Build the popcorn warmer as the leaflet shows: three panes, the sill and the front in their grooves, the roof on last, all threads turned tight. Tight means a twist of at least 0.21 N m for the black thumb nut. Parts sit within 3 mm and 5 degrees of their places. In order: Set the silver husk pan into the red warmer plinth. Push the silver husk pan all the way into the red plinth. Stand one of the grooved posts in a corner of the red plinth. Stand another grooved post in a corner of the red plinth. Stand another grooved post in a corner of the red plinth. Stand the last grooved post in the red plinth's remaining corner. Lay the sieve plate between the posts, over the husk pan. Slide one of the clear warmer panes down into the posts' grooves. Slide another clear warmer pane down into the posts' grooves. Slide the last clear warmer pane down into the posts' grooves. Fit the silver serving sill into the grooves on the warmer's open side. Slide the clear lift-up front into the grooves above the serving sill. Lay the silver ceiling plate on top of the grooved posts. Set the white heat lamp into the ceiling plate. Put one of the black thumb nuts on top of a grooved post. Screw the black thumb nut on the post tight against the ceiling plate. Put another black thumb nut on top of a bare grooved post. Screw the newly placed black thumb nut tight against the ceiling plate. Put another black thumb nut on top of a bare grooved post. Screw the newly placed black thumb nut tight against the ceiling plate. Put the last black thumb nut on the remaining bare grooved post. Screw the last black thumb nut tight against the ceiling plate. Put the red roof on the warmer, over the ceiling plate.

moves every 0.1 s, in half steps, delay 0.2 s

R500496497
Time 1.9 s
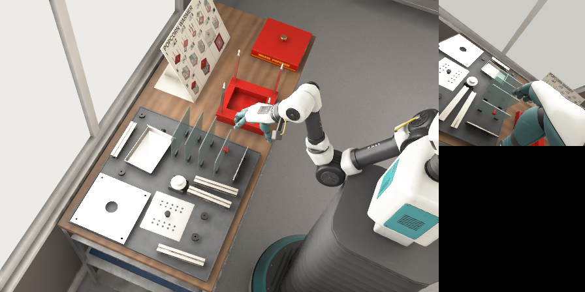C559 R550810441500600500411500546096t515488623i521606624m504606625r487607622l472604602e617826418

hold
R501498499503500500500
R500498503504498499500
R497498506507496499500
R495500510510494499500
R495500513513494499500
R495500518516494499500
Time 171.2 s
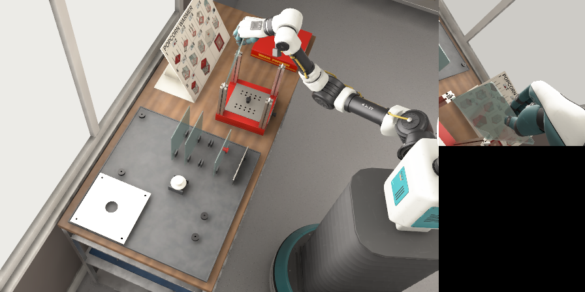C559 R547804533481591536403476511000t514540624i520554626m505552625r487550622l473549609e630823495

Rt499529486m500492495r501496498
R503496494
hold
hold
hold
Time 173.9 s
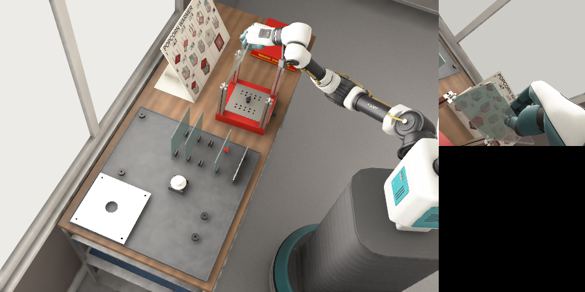C559 R550807530477589539406469515000t514540624i520554626m504552624r488550622l473549609e639827499

R499494501497500494500
R487492504496500487500
R471492508493500481500
R462494509491500476500t500528487r500496498
R457496513490500471500
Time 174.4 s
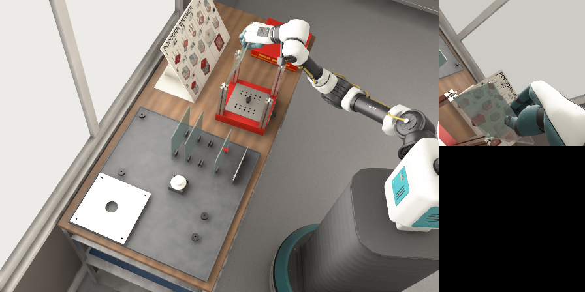C559 R548807532484592537404477516000t514540624i520554626m504552624r488550622l473549609e630825494

R457498513492500471500
R470496506495500480500
hold
hold
hold
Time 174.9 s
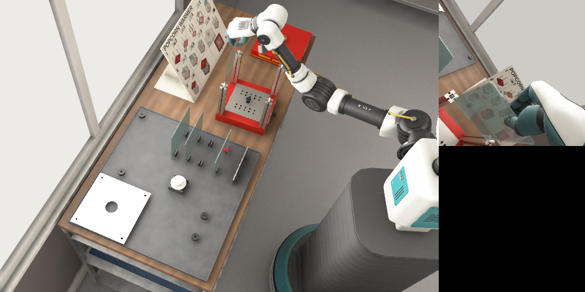C559 R539807534502596530401497517000t514540624i520554626m504552624r487549621l473549609e612811482

hold
R501502499
R500510497
R503524497500500500500
R504540499
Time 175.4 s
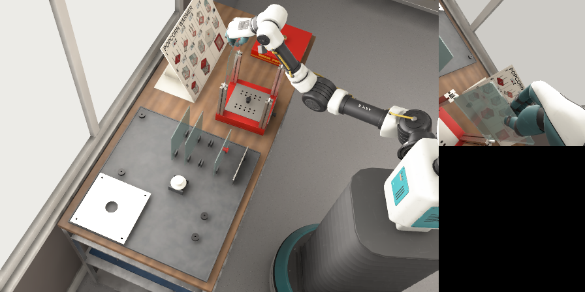C559 R539808534502595530401497517000t514540624i520554626m504552624r487549621l473549609e612812483

R503558500
R503574500
R503582497
R503586497
R503582497500500500500
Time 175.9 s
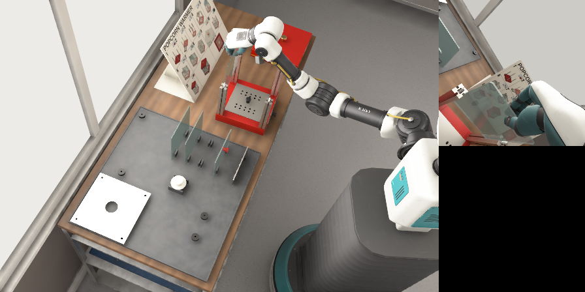C559 R540826535502595530401497517000t514540624i520554626m504552624r487549621l473549609e619824485

R503578497
R501564499
R501548499
R502528496
R503514497
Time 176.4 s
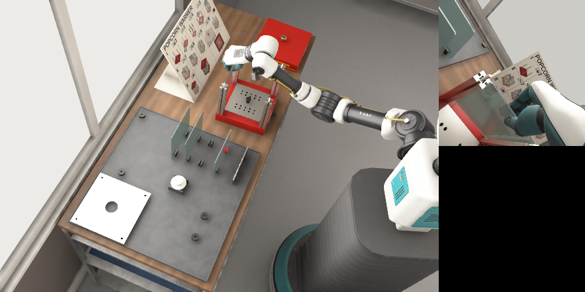C559 R540845535502595530401497517000t514540624i520554626m504552624r487549621l473549609e626833484

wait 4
R503498497t499522491i500484493m501494497r501497499
Rt499508497i500494498m500498499r500499500
Rt500499500i500501500m500501500r500501500l500501500
Rt500497500i499503500m500503500r500504500l500504500
Rt500495500i499506500m500505500r500505500l499505500
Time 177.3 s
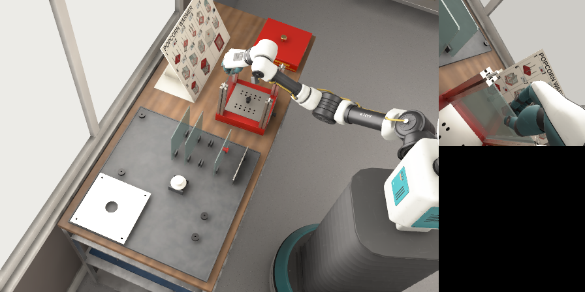C559 R540847535502595530401497517000t515539625i520554626m504552625r487550622l473549609e627834484

Rt500489499i500512500m500509500r500515500l499514500
Rt500491499i501509499m500509500r500512500l500512500
R502494496500500500500t500495500i502504500m500507501
Ri501500500m500503501l501506500
Ri501499500
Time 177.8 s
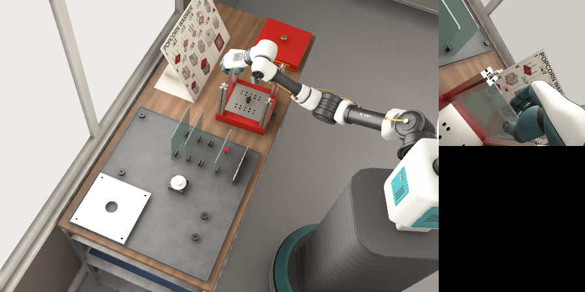C559 R540848535502595530401497517020t514529624i520565625m504562624r487564622l472562609e627834484

R501496499
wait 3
R503494497
hold
R503490497
R501476499
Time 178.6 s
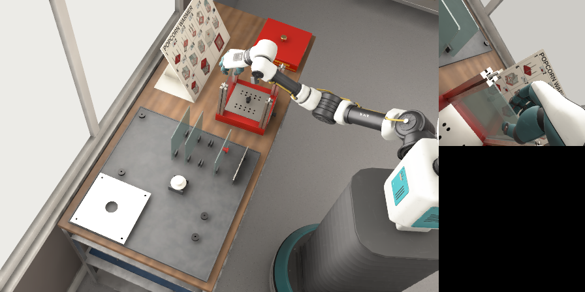C559 R540847535502595530401497517021t515529625i521565625m504564625r487565622l473567609e626834484

R500460494t500499500i500501500m500501500r500501500l499501500
R491442481496502501500
R480428464493502501500
R466426444489504502500
R454434422486506502500
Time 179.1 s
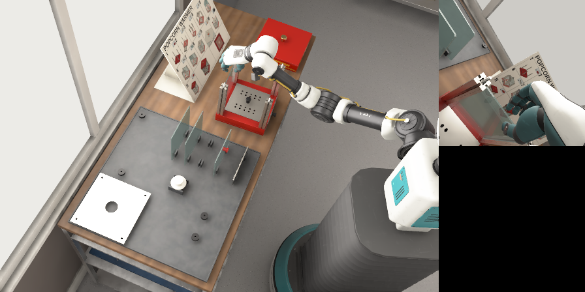C559 R538839533502596528402497518022t515528625i521565625m504565625r487566622l472568610e621829482

R445452406483508505500
R439470401483508505500
R439498401481508504500
R442518403481508504500
R447536412481506504500
